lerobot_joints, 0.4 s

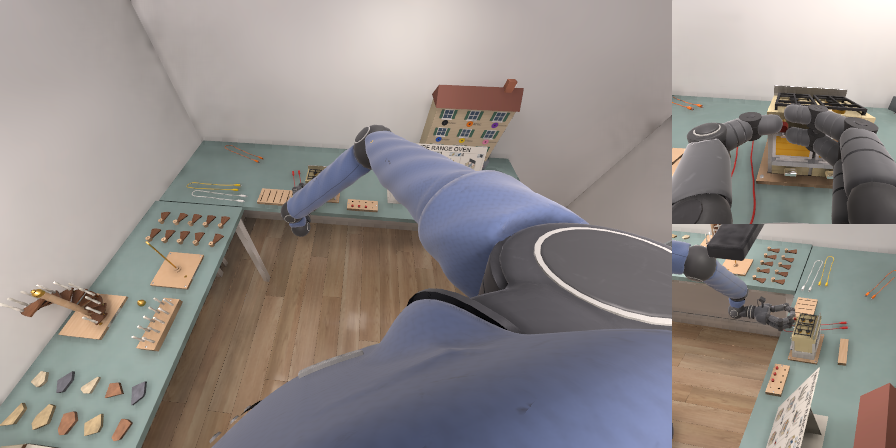R joints 71 22 -128 73 -58 -96 -74, 939 -350 123, 84 -55 0, -55 -84 -1, 2, tips 0 -14 159, 15 9 159, -15 13 160. Torso joints 927. Base. Camera 124 -42 935, 53 -30 -79, -49 -87 0
{"j1.pos": 71.0, "j2.pos": 21.7, "j3.pos": -128.3, "j4.pos": 72.8, "j5.pos": -57.6, "j6.pos": -95.7, "j7.pos": -74.2, "grip.pos": 2, "thumb_x.pos": 0.0, "thumb_y.pos": -13.6, "thumb_z.pos": 158.9, "index_x.pos": 15.2, "index_y.pos": 9.4, "index_z.pos": 159.2, "middle_x.pos": -15.2, "middle_y.pos": 13.2, "middle_z.pos": 160.3, "t1.pos": 926.7, "forward.pos": 0.0, "left.pos": 0.0, "turn_left.pos": 0.0}

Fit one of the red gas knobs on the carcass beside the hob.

{"j1.pos": 71.0, "j2.pos": 21.7, "j3.pos": -128.5, "j4.pos": 72.7, "j5.pos": -57.5, "j6.pos": -95.5, "j7.pos": -74.1, "grip.pos": 3, "thumb_x.pos": 0.0, "thumb_y.pos": -15.6, "thumb_z.pos": 158.9, "index_x.pos": 15.2, "index_y.pos": 11.4, "index_z.pos": 159.3, "middle_x.pos": -15.2, "middle_y.pos": 14.7, "middle_z.pos": 160.3, "t1.pos": 926.7, "forward.pos": -0.2, "left.pos": 0.0, "turn_left.pos": 0.0}
